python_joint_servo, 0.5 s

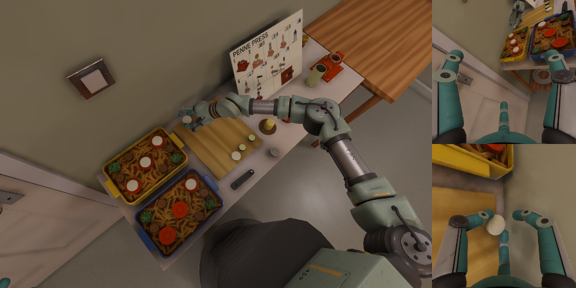R joints 79 31 -101 70 -97 26 -130, 719 -111 56, 56 50 -66, 82 -43 38, 41, tips 0 -29 147, 22 13 146, -27 16 147. L joints 1 107 -32 91 -4 65 133, 442 462 247, 57 -74 -34, -81 -58 -9, 142, tips 0 82 147, 71 -41 147, -71 -41 147. Torso joints 324. Base. Camera 331 96 840, 26 -28 -92, -61 -79 7
right.servo_j([1.387, 0.538, -1.763, 1.217, -1.691, 0.451, -2.272])
right.gripper.move(0.041)
right.move_thumb(0.000, -0.029, 0.147)
right.move_index(0.022, 0.013, 0.146)
right.move_middle(-0.027, 0.016, 0.147)
left.servo_j([0.018, 1.867, -0.558, 1.593, -0.064, 1.140, 2.322])
left.gripper.move(0.142)
left.move_thumb(0.000, 0.082, 0.147)
left.move_index(0.071, -0.041, 0.147)
left.move_middle(-0.071, -0.041, 0.147)
torso.move(0.324)
base.move(0.000, 0.000, 0.000)

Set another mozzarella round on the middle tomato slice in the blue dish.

right.servo_j([1.428, 0.554, -1.781, 1.279, -1.739, 0.470, -2.203])
right.gripper.move(0.038)
right.move_thumb(0.000, -0.027, 0.146)
right.move_middle(-0.024, 0.014, 0.146)
